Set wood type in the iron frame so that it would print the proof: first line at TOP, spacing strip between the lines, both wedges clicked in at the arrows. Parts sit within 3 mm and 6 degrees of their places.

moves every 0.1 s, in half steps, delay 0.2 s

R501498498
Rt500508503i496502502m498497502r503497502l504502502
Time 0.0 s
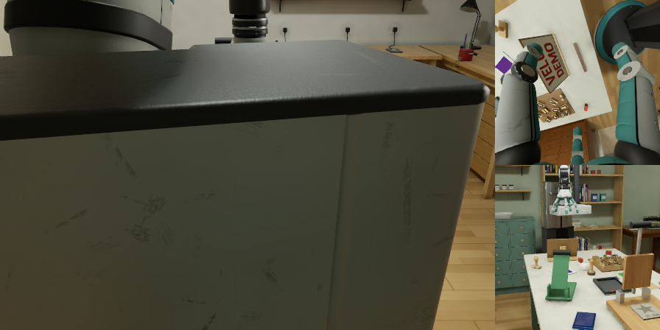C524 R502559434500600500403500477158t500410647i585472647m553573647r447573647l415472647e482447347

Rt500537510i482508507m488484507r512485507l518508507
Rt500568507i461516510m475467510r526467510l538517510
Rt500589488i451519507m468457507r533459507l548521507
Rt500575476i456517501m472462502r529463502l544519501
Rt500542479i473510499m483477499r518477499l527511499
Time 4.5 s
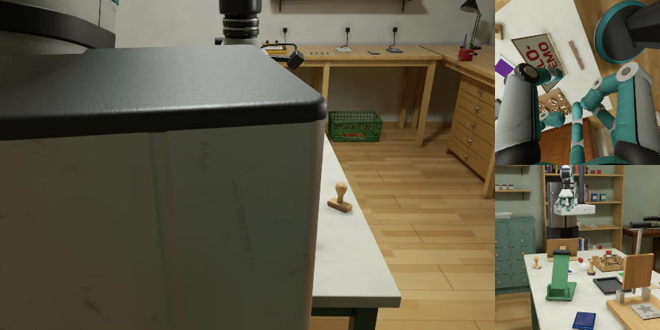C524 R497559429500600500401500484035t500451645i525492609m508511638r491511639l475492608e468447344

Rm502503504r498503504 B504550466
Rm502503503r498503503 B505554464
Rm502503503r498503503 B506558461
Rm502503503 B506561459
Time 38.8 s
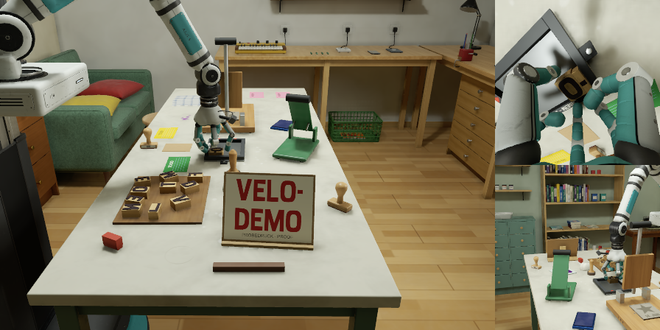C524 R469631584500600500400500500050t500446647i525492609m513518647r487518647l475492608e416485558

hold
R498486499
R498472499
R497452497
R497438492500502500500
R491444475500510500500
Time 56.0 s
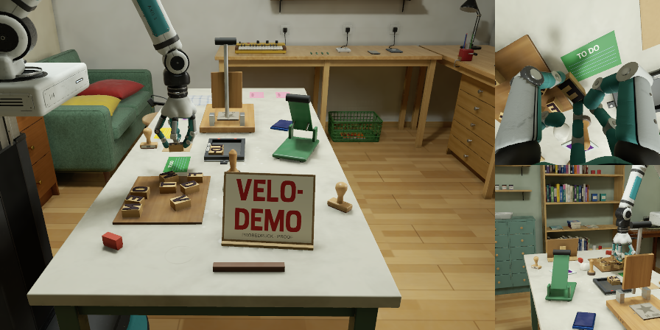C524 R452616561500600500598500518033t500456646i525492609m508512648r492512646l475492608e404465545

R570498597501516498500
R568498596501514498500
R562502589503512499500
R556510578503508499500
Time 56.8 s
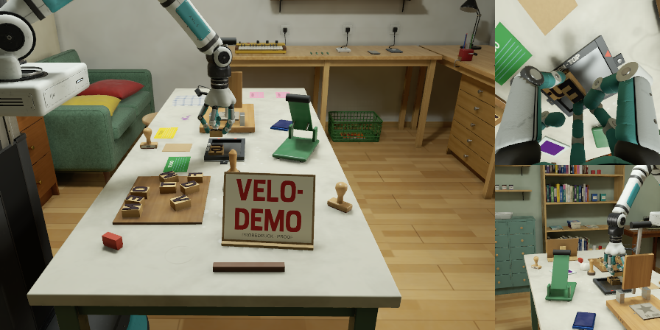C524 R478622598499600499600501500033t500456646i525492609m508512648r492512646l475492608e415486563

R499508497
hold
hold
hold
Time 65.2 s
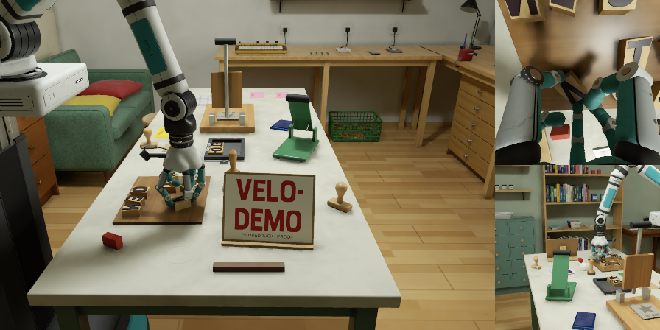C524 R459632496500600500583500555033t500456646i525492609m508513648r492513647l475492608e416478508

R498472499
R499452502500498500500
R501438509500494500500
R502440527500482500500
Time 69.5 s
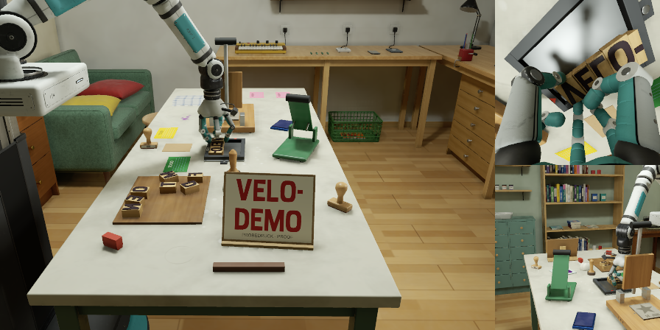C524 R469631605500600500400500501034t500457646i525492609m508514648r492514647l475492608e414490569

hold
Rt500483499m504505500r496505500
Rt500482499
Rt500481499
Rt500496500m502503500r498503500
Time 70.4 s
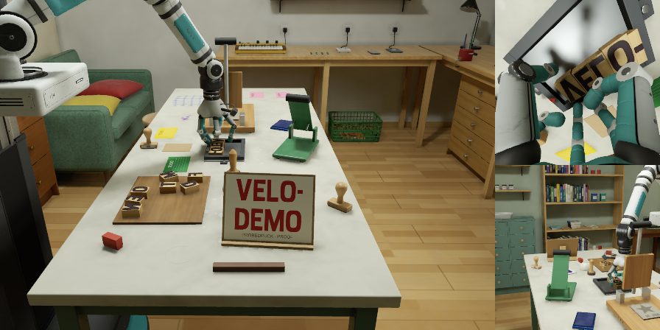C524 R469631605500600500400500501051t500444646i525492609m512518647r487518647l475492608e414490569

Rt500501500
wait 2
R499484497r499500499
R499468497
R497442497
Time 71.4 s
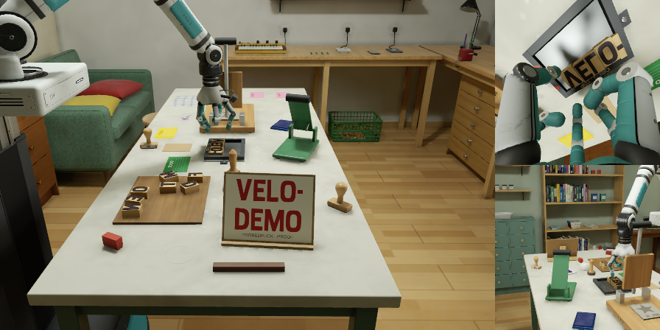C524 R469613602500600500400500502050t500446646i525492609m513518647r487518646l475492608e408478564

R512396394499516502500
R515420381499520502500
R517444377499524502500
R516470374499528502500
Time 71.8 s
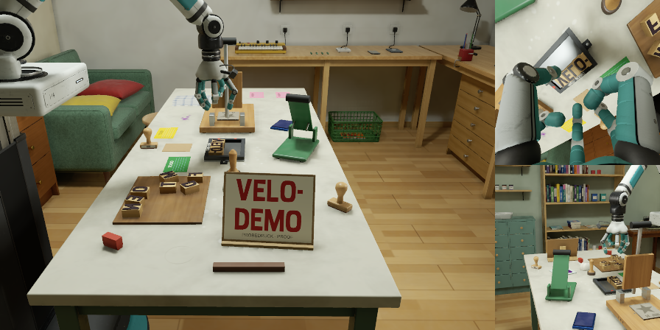C524 R473592581500600501401500514050t500446646i525492609m513518647r487518646l475492608e400464549

R517488372497532501500
R517496372498536499500
R517498372498538499500
R515500372498540499500
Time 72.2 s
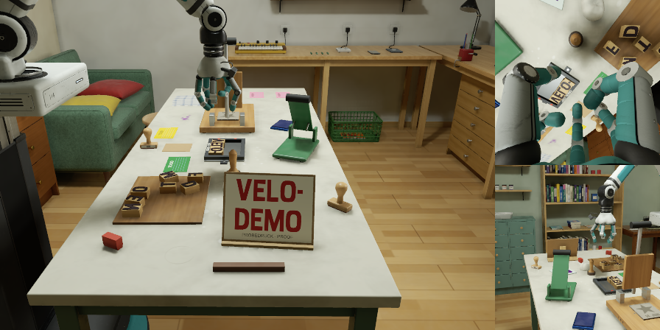C524 R477587553500600501407500538050t500446646i525492609m513518647r487518646l475492608e399460537

R516500374498540499500
R516498374500540500500
R516498374499540502500
R518498373497540501500
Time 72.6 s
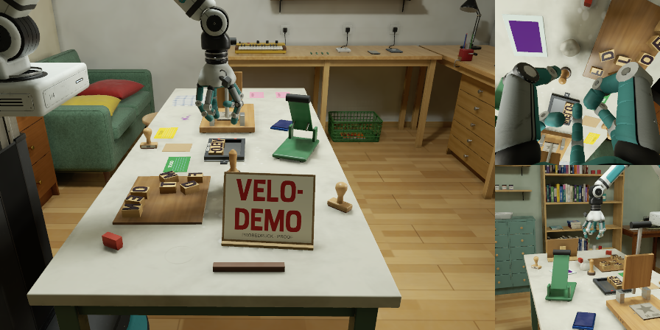C524 R481588525500600501424499564050t500446646i525492609m513518647r487518646l475492608e401461526

R516500374498540499500
R516500374498540499500
R516498374498540499500
R516498374498540499500
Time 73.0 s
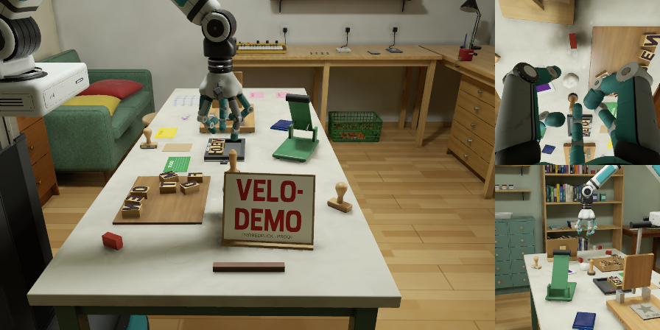C524 R485588497500600501447499585050t500446646i525492609m513518647r487518646l475492608e405465514

R515500376498538499500
R517508377498536499500
R517520377498532499500
R516546374498528499500
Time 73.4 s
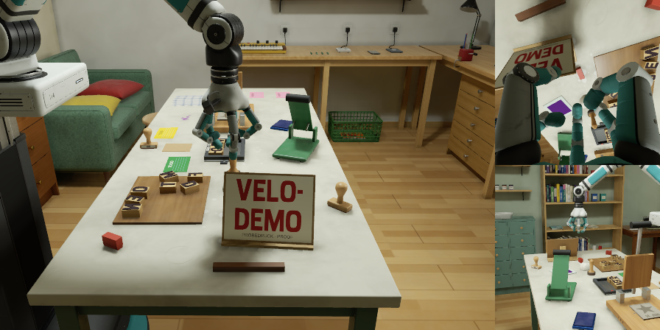C524 R489588470500600500474500597050t500446646i525492609m513518647r487518646l475492608e409472502

R517572377500524500500
R516596385500520500500
R513608397498516499500
R508602423497512497500
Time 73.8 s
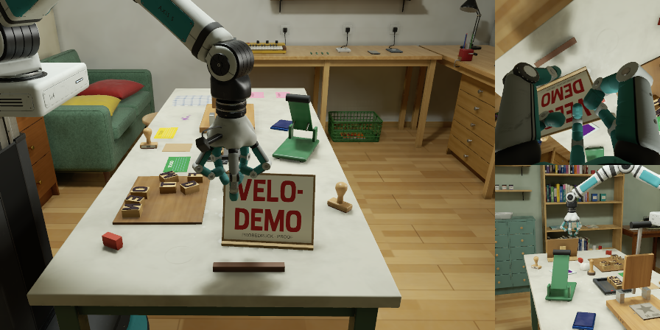C524 R493604442499600501493499600050t500446646i525492609m513518647r487518646l475492608e417492487

R506588450497508497500
R504560476
R502536496498500499500
R501514503
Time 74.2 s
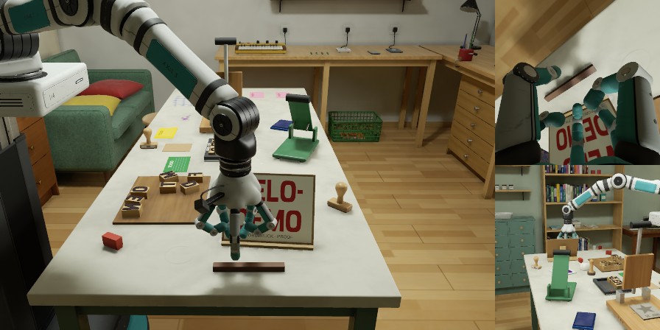C524 R495623429499600501500499600050t500446646i525492609m513518647r487518646l475492608e420512479

hold
hold
hold
hold
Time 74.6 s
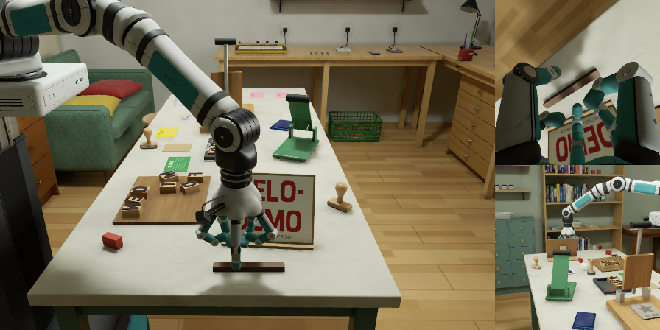C524 R495625429500600500500500600050t500446646i525492609m513518647r487518646l475492608e421514479

hold
R498498504
R498498506
hold
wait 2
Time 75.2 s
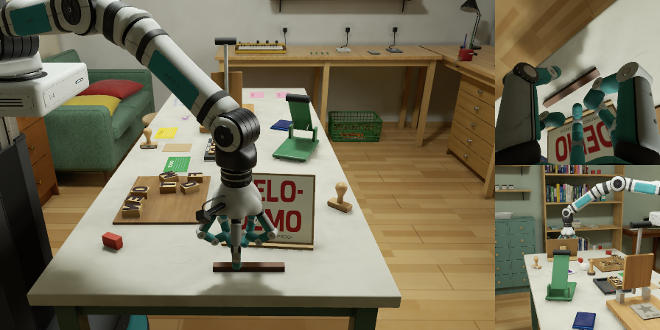C524 R495625430500600500500500600050t500446646i525492609m513518647r487518646l475492608e421513479

Rt500515501m503503500r498503500
Rt500508504
Rt500508504
Rt500511502
Rt500516499
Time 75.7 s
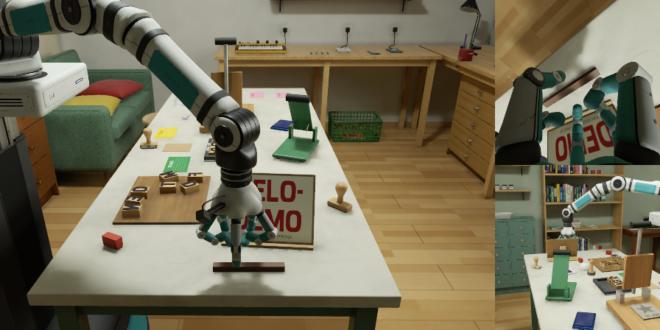C524 R495625430500600500500500600048t500456650i525492609m515521647r485521646l475492608e421513479

Rt500518497
Rt500516497
hold
hold
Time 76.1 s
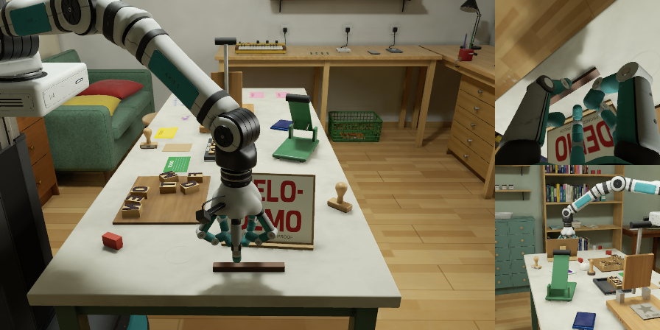C524 R495625430500600500500500600034t500477648i525492609m515521647r485521646l475492608e421513479

hold
hold
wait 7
R497520501
R496542498
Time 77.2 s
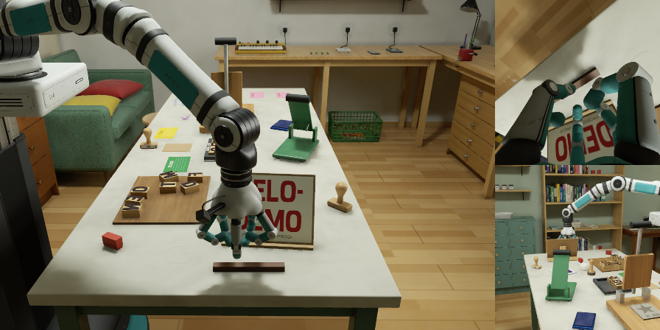C524 R495625430500600500500500600031t500482647i525492609m515521647r484521646l475492608e421513479

R496542498
R500528500
R499518502
R499510502
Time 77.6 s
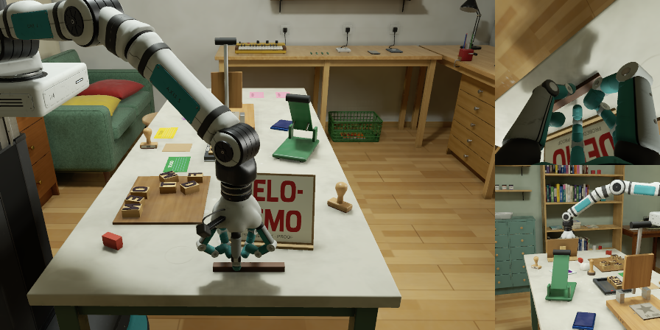C524 R495634430499600500500500600031t500482647i525492609m515521647r485521646l475492608e422520478

hold
hold
hold
Rt500508500m496495500r504495501
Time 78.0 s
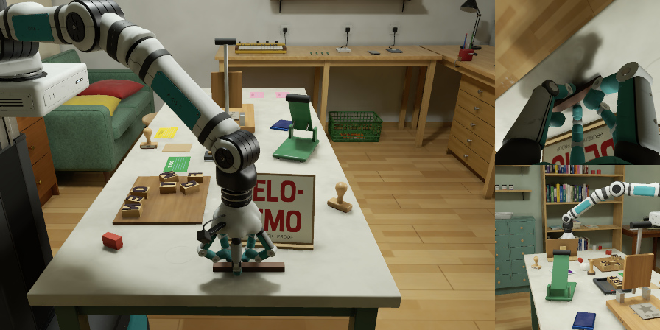C524 R495636430500600500500500600031t500482647i525492609m515521647r485521646l475492608e422521478

hold
Rm496494500r504494500
Rt500503499
R497498501t500504498m496494499r503495498
Rt500506497m495492497r504494497
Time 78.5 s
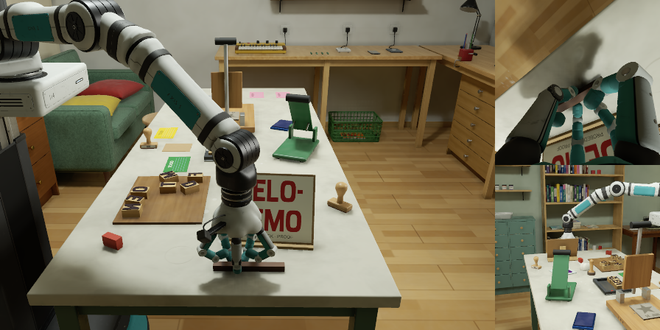C524 R495635430500600500500500600020t500488648i525492609m512517648r488517648l475492608e422521478

Rt500508496m495490496r505492496
Rt500510495m495490494r505491496
Rt500511494m498491495r504491496
Rt500513493m500492496r502491496
hold
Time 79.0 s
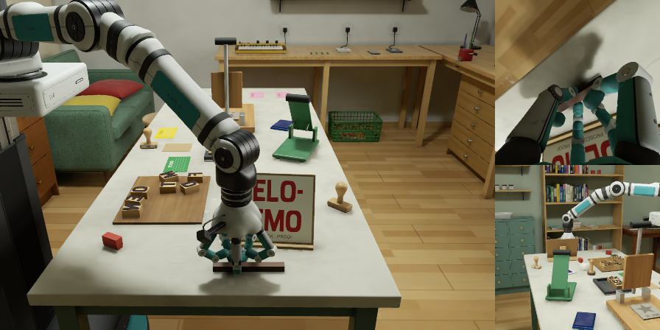C524 R495636430500600500500500600015t500488648i525492609m509515647r491515647l475492608e422521478

hold
R497484501
R497468501
R498440504501498498500
R499416508
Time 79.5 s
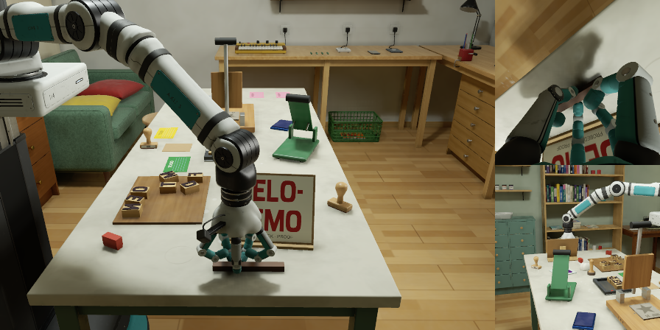C524 R495634429500600500500500600016t500488648i525492609m510515647r491515647l475492608e421519478

R497396527500496500500
R496386550499492502500
R495380580499486502500
R493384604500482500500
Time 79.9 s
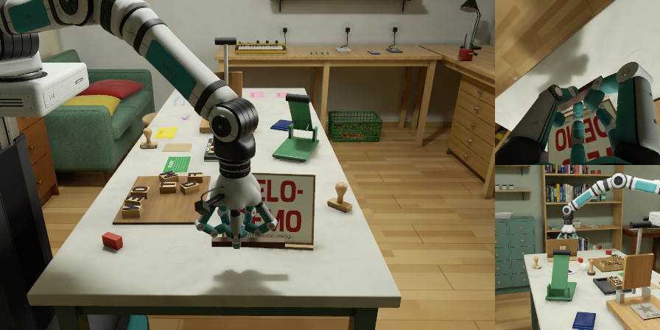C524 R495615434501600500497500600016t500488648i525492609m510515647r491515647l475492608e418500483

R494402619500476500500
R493424625502472501500
R494454628501466503500
R492478627501462503500
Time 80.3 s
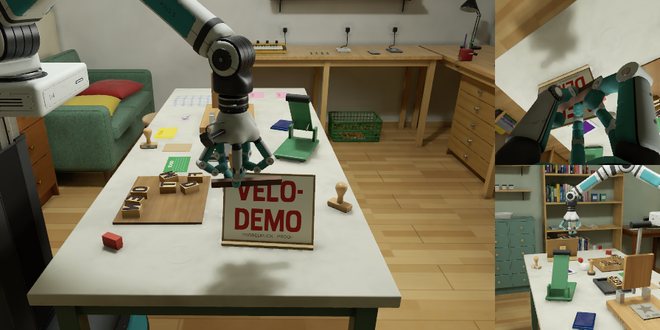C524 R494592456501600499482501598016t500488648i525492609m510515647r491515647l475492608e412478497

R492492627502460501500
R493496625502458501500
R493498625502456501500
R493498625502456501500
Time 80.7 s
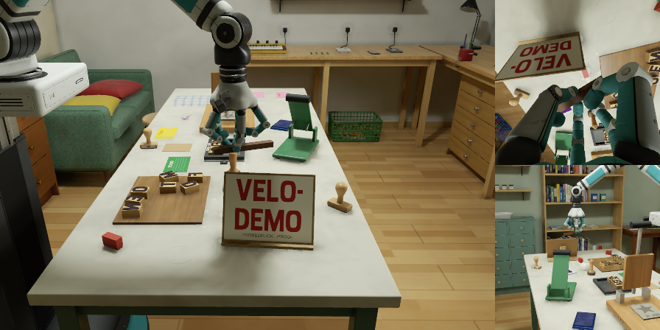C524 R493587485500600499454501589016t500488648i525492609m510515647r491515647l475492608e409470510

R494498623500458500500
R492496622500458500500
R492498622502458501500
R494498623503456499500
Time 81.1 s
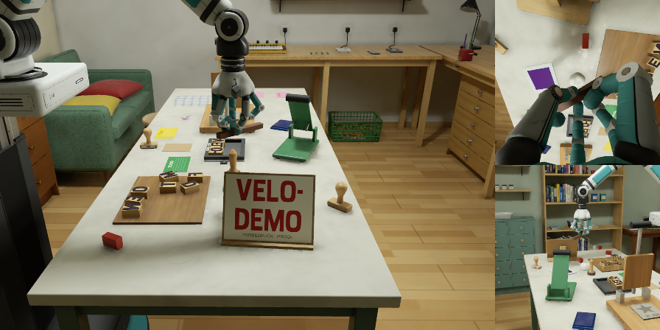C524 R492587512500600499427501569016t500488648i525492609m510515647r491515647l475492608e408466522

R494498623503456499500
R492500622502458501500
R492510622502460501500
R494524623502462501500
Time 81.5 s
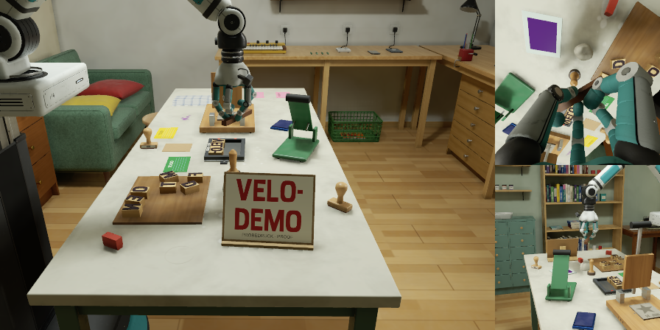C524 R490587540500600500409500541016t500488648i525492609m510515647r491515647l475492608e407466534

R495550621501468498500
R494578619501472498500
R492598612502478501500
R492608601502482501500
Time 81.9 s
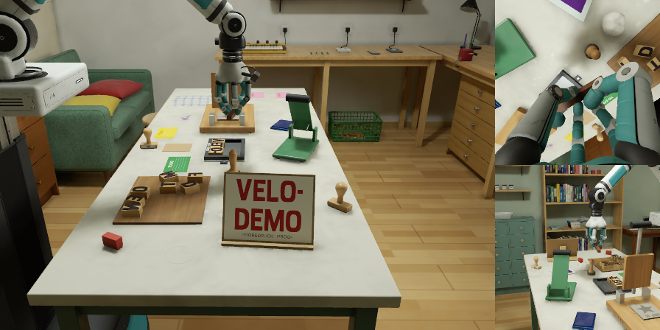C524 R489596568500600499401500515016t500488648i525492609m510515647r491515647l475492608e412474547

R494602576503488499500
R497588549503492499500
R497560523
R498536506
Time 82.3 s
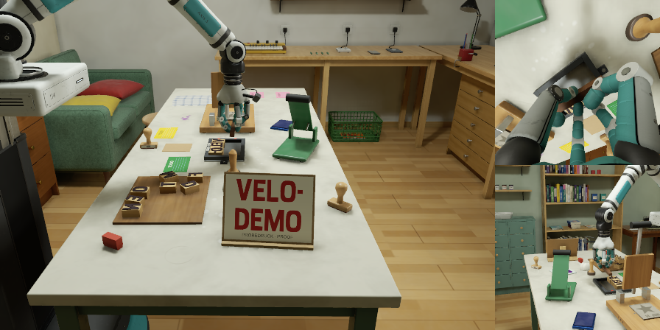C524 R488619589499600499400499502016t500488648i525492609m510515647r491515647l475492608e419490559

R499514497
R497502497501500498500
hold
hold
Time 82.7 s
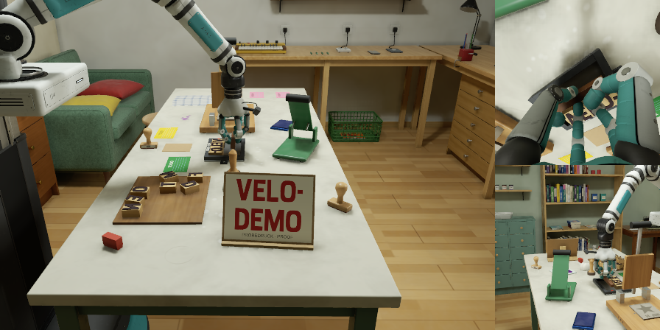C524 R488626591500600500400500501016t500488648i525492609m510515647r491515647l475492608e421493560

hold
hold
R500498496
R500498494
hold
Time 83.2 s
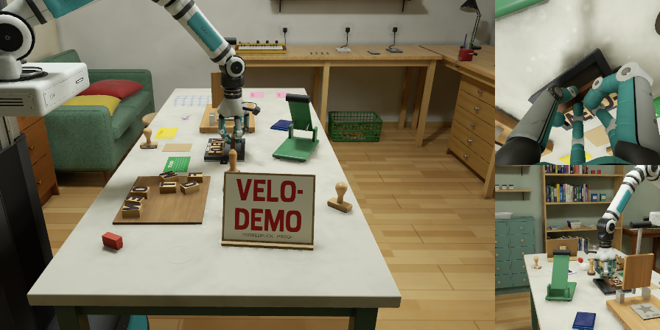C524 R488626590500600500400500501016t500488648i525492609m510515647r491515647l475492608e421493560

hold
hold
R497510497509498499500
R496524494515498500500
R497524492511498500500
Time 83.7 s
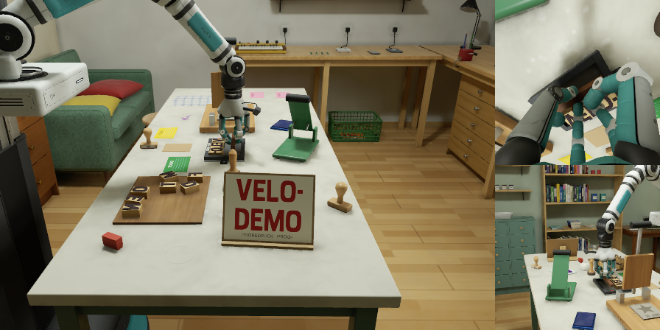C524 R488627590500600501400500500016t500488648i525492609m510515647r491515647l475492608e421493559

R498516495
R497508497
R498502495
R499502493498500499500
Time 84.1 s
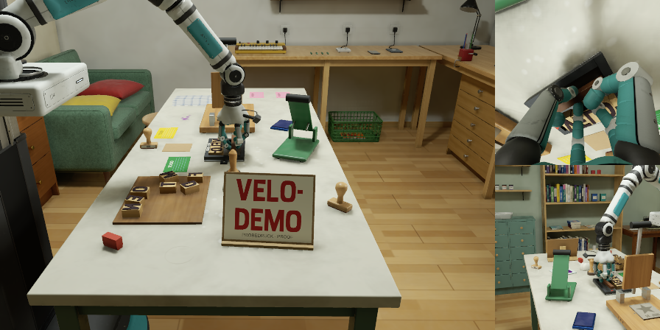C524 R488632589500600507400500499016t500488648i525492609m510515647r491515647l475492608e423495558

R497504497494500500500
R497502501492500499500
R499500502492500499500
R498500499494500500500
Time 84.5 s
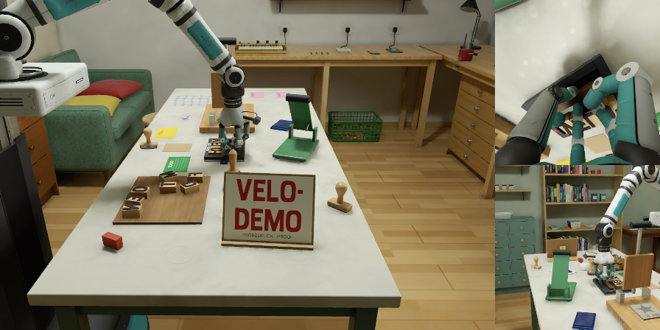C524 R488633589500600504400500499016t500488648i525492609m510515647r491515647l475492608e423496559

R496500498
hold
hold
hold
